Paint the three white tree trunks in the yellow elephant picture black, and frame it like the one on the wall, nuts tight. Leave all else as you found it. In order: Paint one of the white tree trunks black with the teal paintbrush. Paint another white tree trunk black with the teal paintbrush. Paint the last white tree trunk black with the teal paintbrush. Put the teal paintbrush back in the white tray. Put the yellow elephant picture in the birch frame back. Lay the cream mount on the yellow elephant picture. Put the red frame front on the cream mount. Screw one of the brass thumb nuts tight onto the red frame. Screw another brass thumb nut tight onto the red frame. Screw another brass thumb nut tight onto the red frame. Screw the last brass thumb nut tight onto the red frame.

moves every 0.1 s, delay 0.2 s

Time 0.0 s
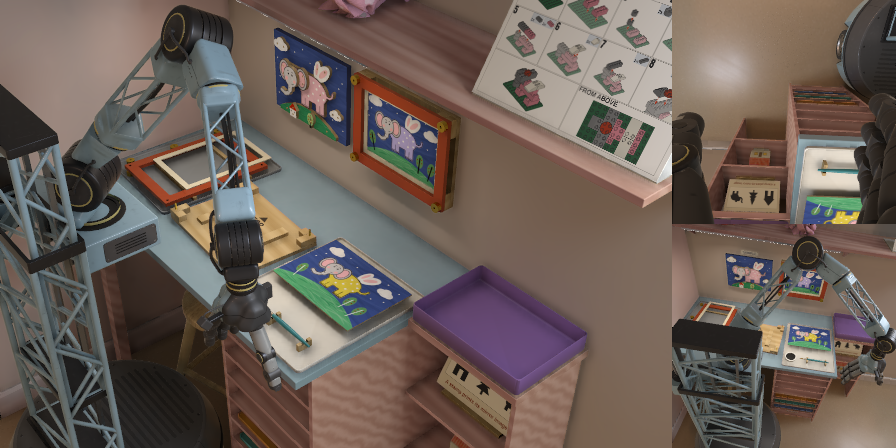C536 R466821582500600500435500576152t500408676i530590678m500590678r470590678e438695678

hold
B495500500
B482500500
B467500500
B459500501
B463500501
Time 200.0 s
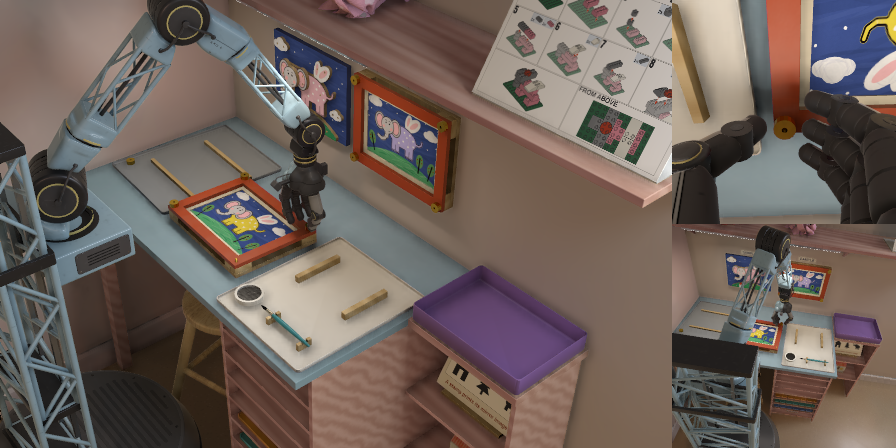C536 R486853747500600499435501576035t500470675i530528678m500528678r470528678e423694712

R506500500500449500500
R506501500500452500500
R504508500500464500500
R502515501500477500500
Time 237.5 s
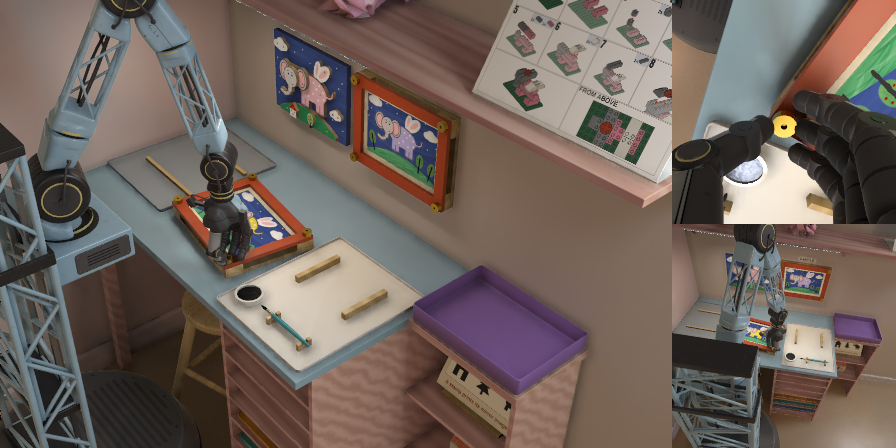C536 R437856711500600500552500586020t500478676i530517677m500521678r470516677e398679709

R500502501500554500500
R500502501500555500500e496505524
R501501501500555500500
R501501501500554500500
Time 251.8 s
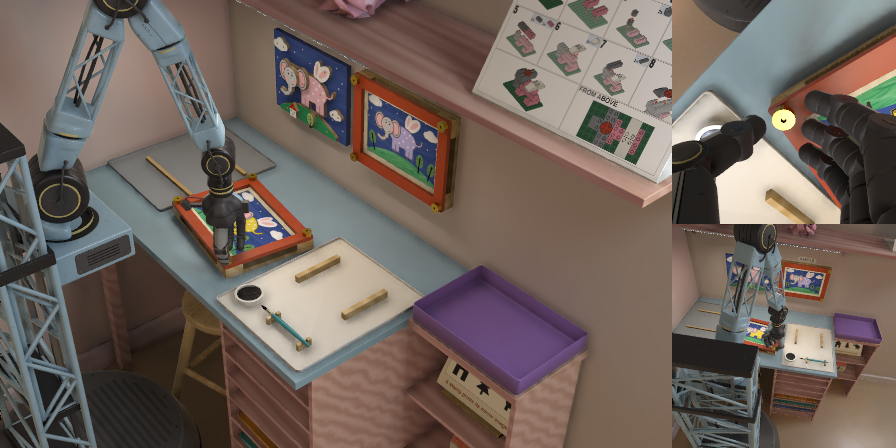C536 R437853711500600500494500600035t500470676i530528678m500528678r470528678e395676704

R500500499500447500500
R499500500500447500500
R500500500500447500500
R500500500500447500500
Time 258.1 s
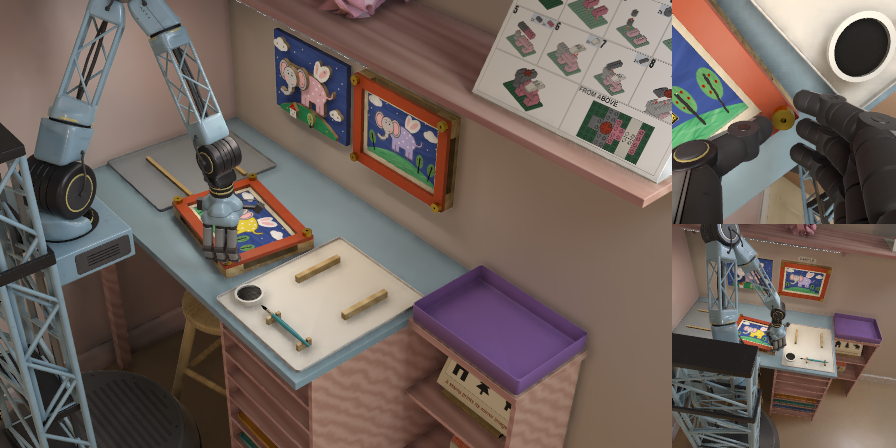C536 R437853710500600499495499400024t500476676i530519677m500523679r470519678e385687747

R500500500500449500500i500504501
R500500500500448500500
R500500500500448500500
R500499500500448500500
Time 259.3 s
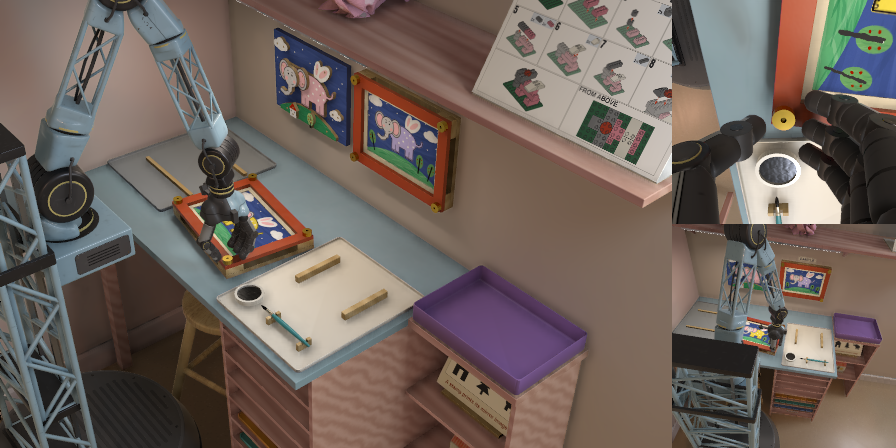C536 R437853711500600500575500566035t500470676i530528678m500528678r470528678e393678715

R500507501500494500500
R499501500
hold
hold
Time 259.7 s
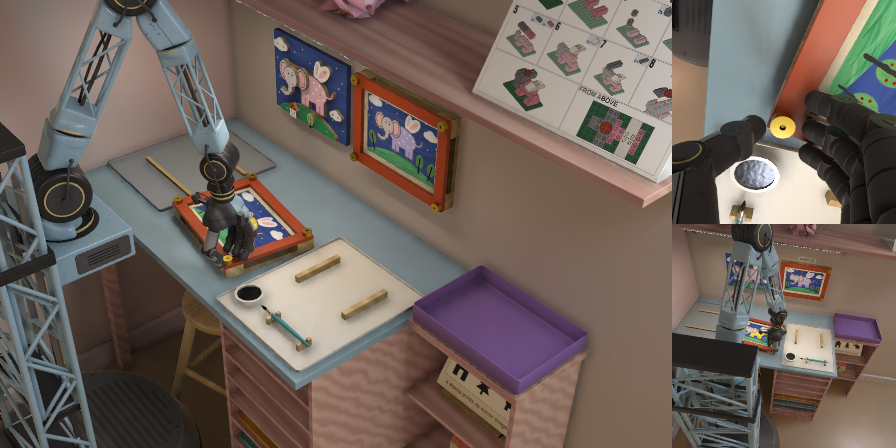C536 R437857711500600500559500581035t500470676i530528678m500528678r470528678e398679713

hold
Rt500501500i500498500m500499500r500499500
R501501500t500505500i500495500m500495500r500496500
Ri500495500
Rt500505500i500495500m500495500r500496500
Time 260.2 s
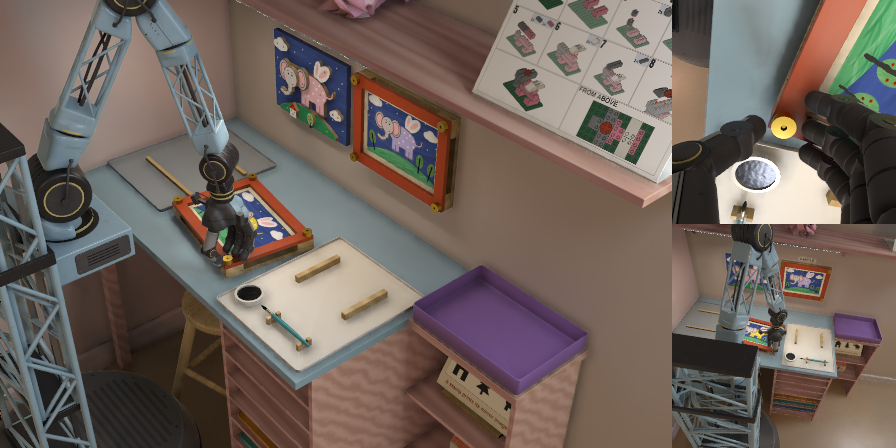C536 R437857711500600500560500580035t500470676i530528678m500528678r470528678e398679713

Rt500505500i500495500m500495500r500496500
Rt500499500i500495500m500495500r500496500
Rt500499500i500495500m500495500r500496500
R500501500500501500500i500495500m500500499r500496501
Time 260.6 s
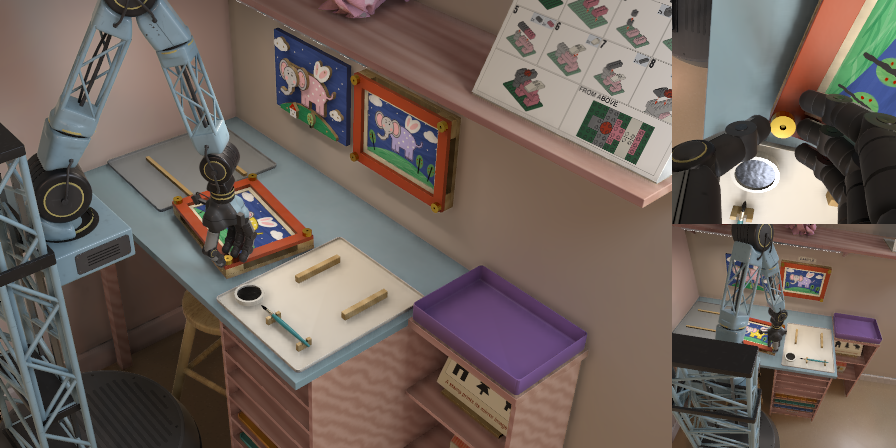C536 R437857711500600500560500580024t500475676i530522678m500522678r470523678e398679712

R500501500500503500500i500495500m500501500r500496501
R500501499500504500500i500495500m500501500r500495500
R500500499500505500500i500495500r500494500
R500500500500507500500i500495500r500494500
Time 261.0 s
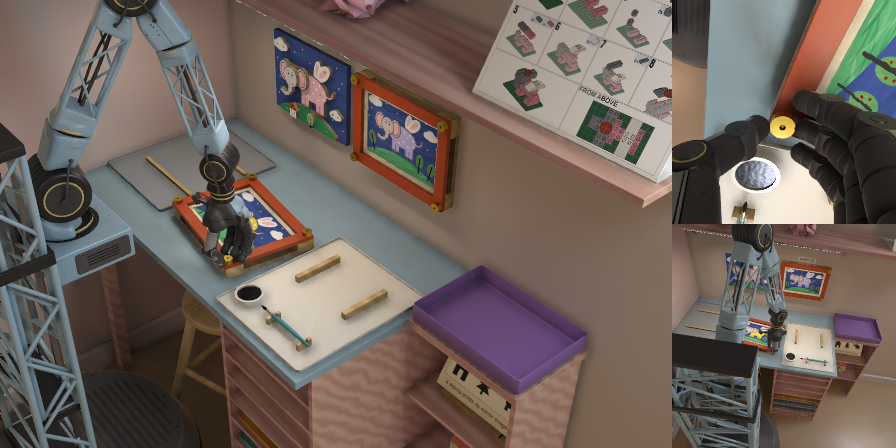C536 R438857711500600500562500579024t500474676i530516678m500521678r470518678e398679712

R500501500499511500500i500495500r500495500
R500500500499516500500i500495500r500494500
R500500500500525500500t500505498i500498499m500497499r500497498e498502513
R500501500500533500500t500517494i500494496m500491497r500492496
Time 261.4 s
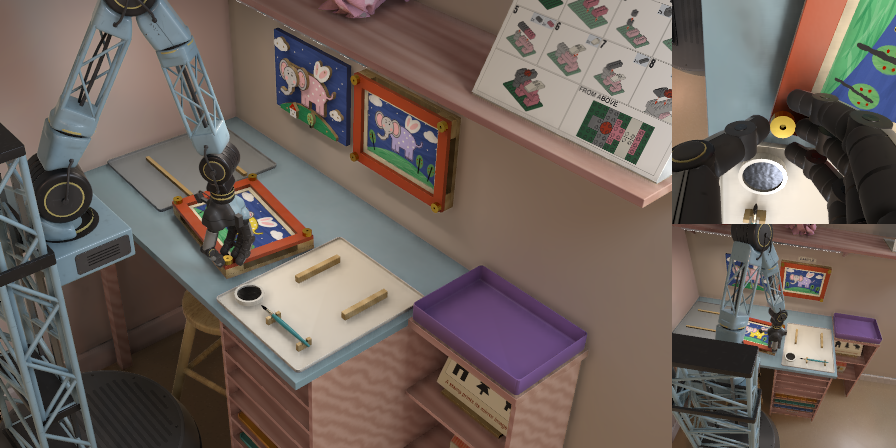C536 R438857711500600500570500571025t500474676i530510678m500522678r470512678e398680714

R500501500500537500500t500526489i500489494m500485495r500488494
R500500500500537500500t500527488i500488495m500484495r500488495
R501500500500537500500i500492497m500483494r500493497
R501501501500537500500t500522490m500479493r500496499
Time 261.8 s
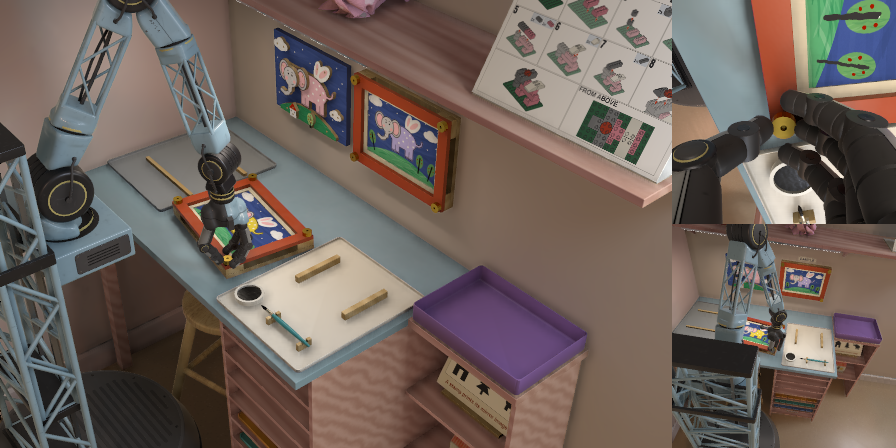C536 R437857710500600500594500533019t500478674i530503674m500521678r470503675e397680719

R502501501500538500500t500519492i500498500m500476492
R502502500500538500500t500516493m500480493e497507521
R501503500499537500500t500514494i500498500m500480493r500498500
R501503499499537499500t500515493m500479493
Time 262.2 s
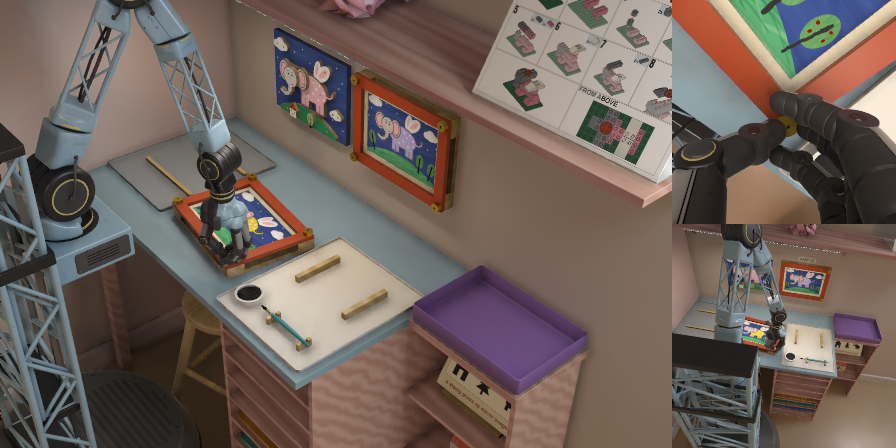C536 R437857711500600500598500478010t500490670i530495672m500523679r470495672e395681726

R501503499499538499500t500515493i500498499
R501503499500538500500m500478492r500498499
R500503499500537500500t500515493m500477492
R500503499499537500500i500499500
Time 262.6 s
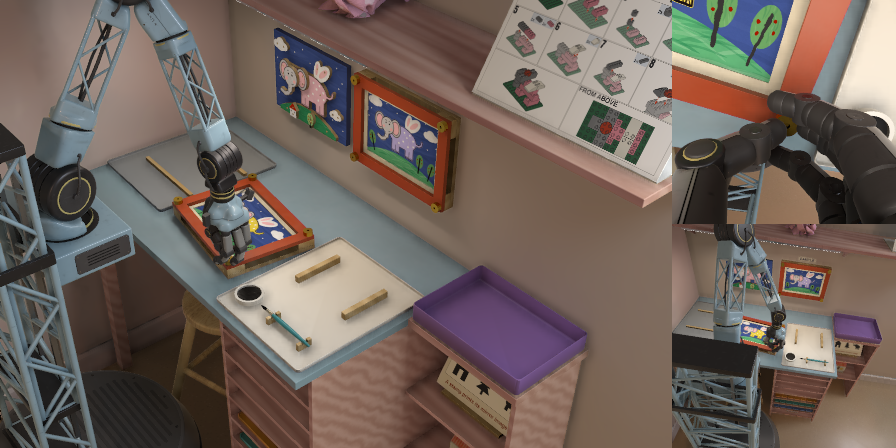C536 R437857711500600500571500429009t500491670i530494672m500523679r470494672e392684734

R500503499499537500500t500515493e497510524
R499503499499538500500m500476492
R499503498499538500500i500499500
R499504498499537500500t500516492r500499500
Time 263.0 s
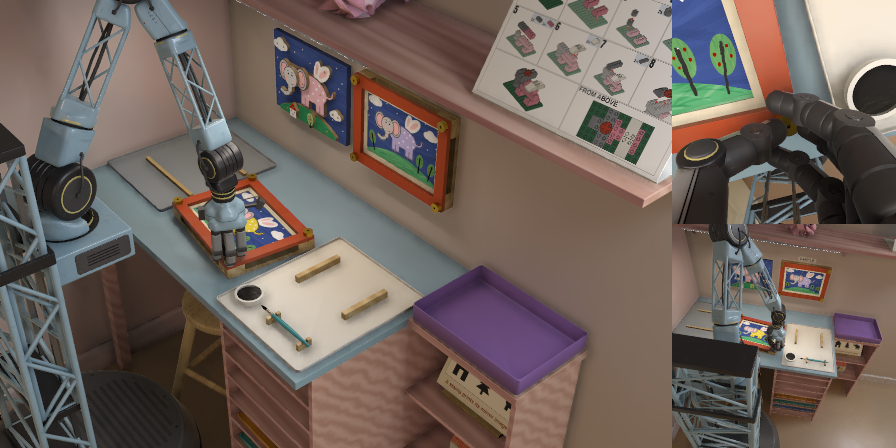C536 R437857711499600500522501402009t500491670i530492671m500524680r470492671e391687742

R498504498499537500500
R498504498499538500500i500499500e498515526
R498504498499538501500
R499504498499538501500
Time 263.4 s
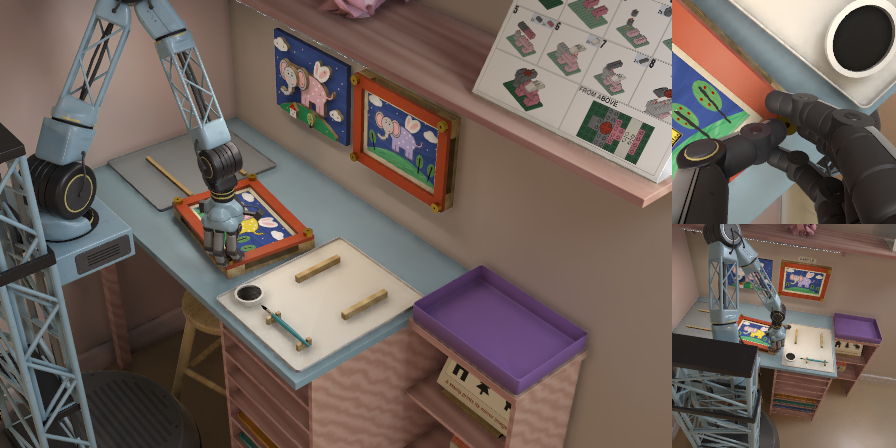C536 R438856711500600501467501406009t500490671i530492671m500523680r470492671e389690749

R500504497499538501500
R500504497498536501500
R500505497498523500500
R499505496499509500500
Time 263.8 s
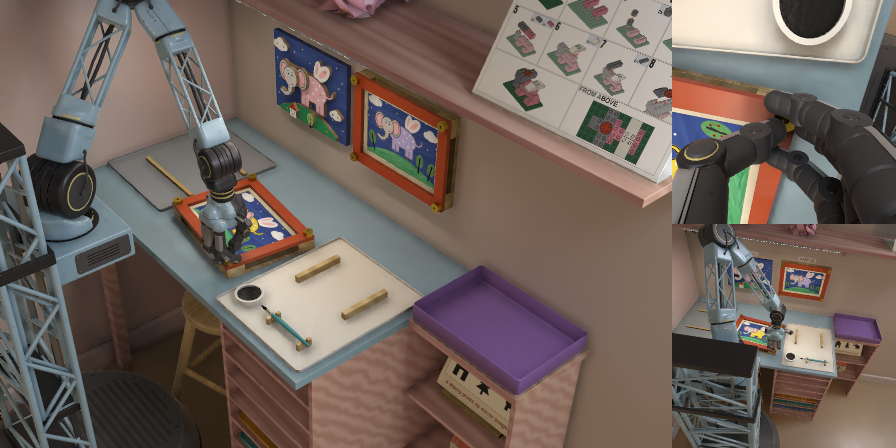C536 R437856711500600501422500437007t500490671i530491671m500521679r470492671e386695758

Re503507506
hold
hold
R499503496i500501500m500481493
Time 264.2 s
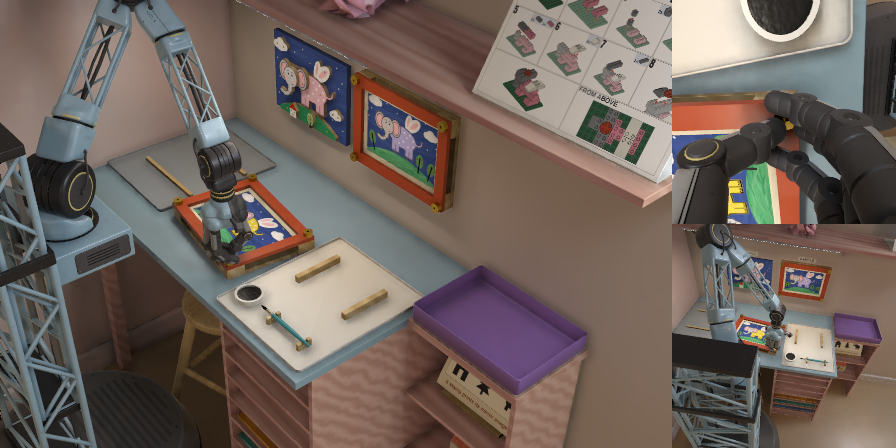C536 R437856711500600501411500454006t500490671i530491671m500520679r470492671e385697762

R499501496t500506497i500512504m500490496r500512504
R499499496t500484503i500533507m500507499r500525506
R500496497t500474504i500539506m500517499r500539506
R500488498t500471504i500529503m500518500
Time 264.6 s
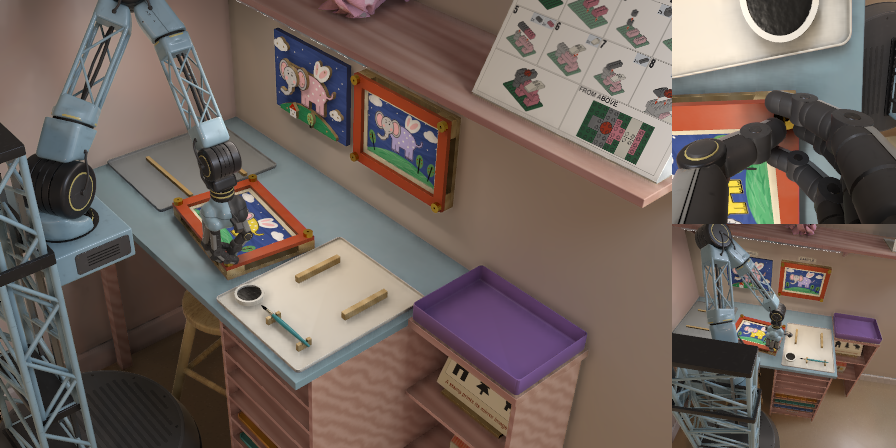C536 R437856711500600501411500454006t500490672i530494672m500520679r470494672e385698762

R500480500t500476502i500522500m500516500r500522501
R499470500t500487501i500513500m500508500r500515500
R500464500r500509500
R500461500t500498500
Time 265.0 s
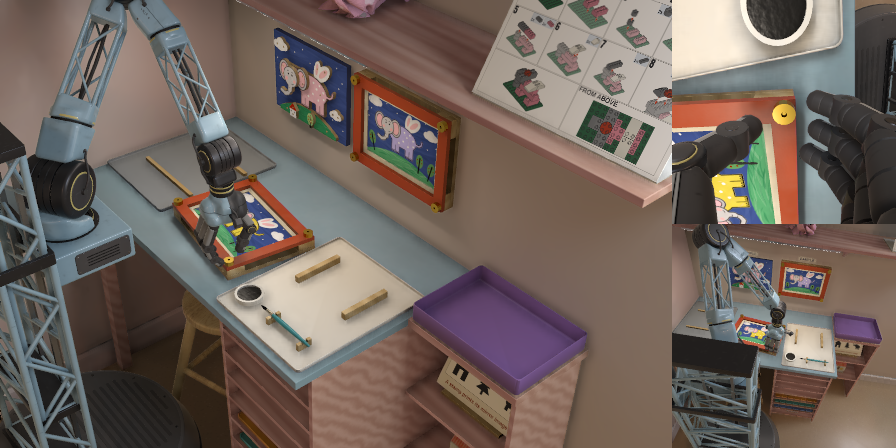C536 R437851710500600500411500455050t500463676i530532678m500536678r470531678e380695761

R500464500
R500478500
R500492500
hold
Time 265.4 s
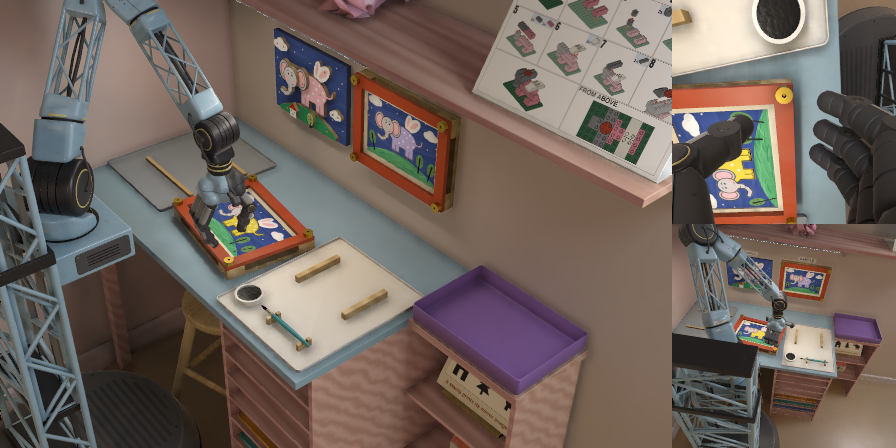C536 R437835710500600500411500455059t500457676i530540678m500540678r470540678e366688756

hold
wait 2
R501501500
hold
hold
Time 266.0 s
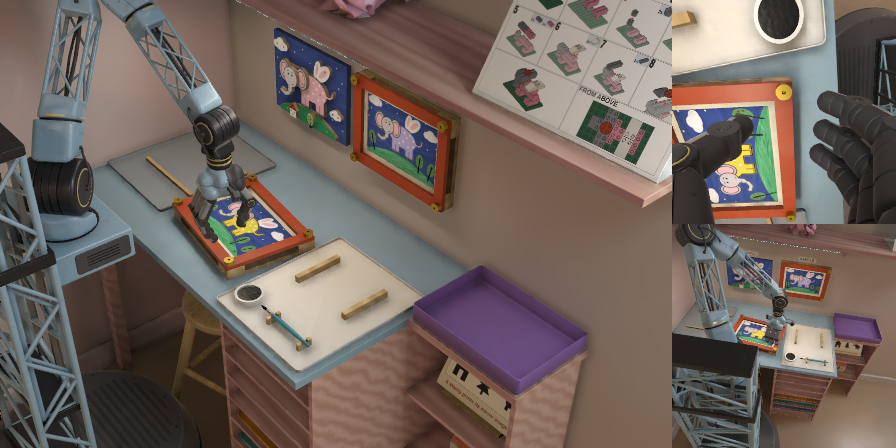C536 R437833710500600500411500455060t500457676i530540678m500540678r470540678e364688756

hold
hold
hold
hold
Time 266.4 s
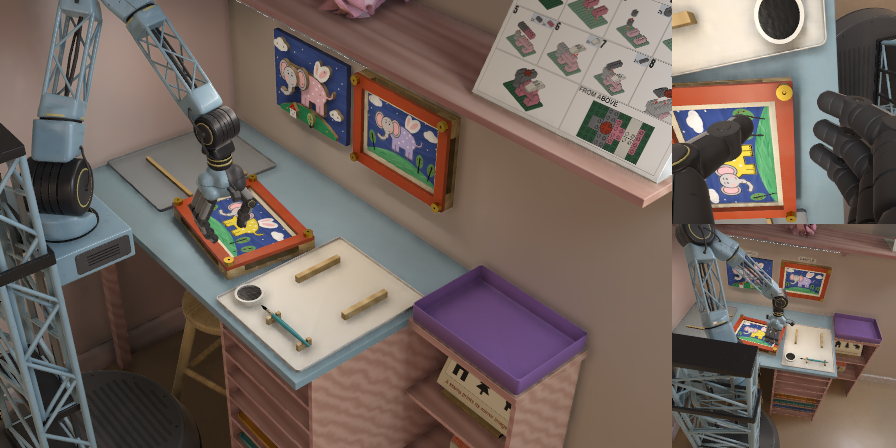C536 R437834710500600500411500455060t500457676i530540678m500540678r470540678e364688756

hold
hold
hold
hold
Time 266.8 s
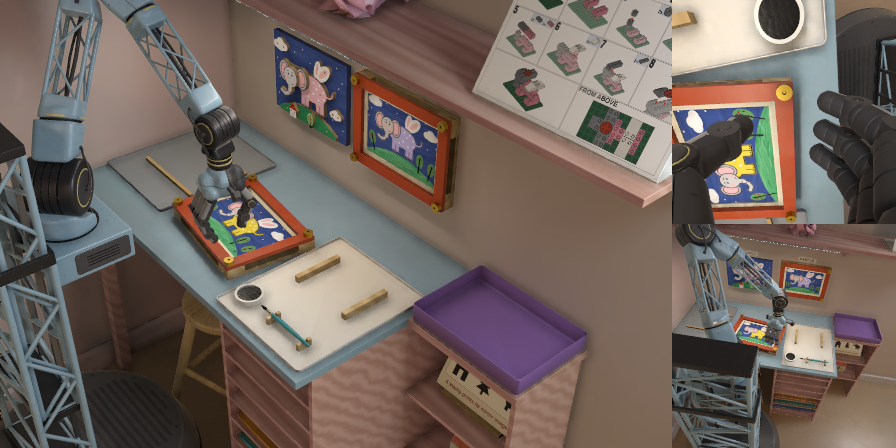C536 R437834710500600500411500455060t500457676i530540678m500540678r470540678e364688756

hold
hold
hold
hold
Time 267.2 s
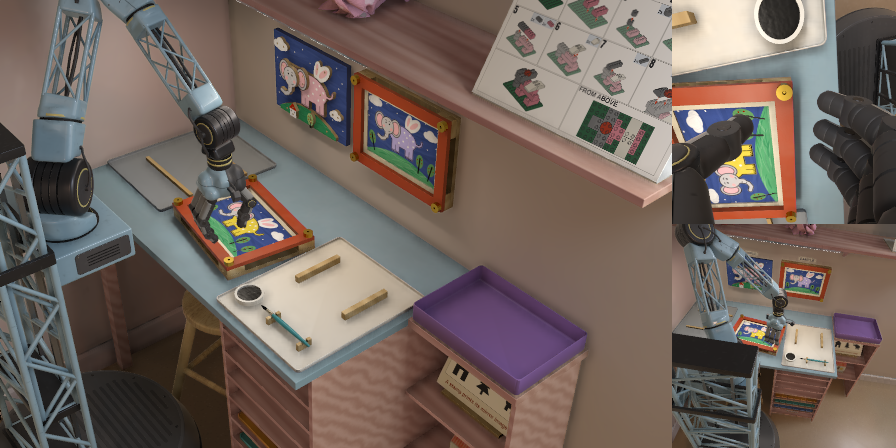C536 R437834710500600500411500455060t500457676i530540678m500540678r470540678e364688756

done
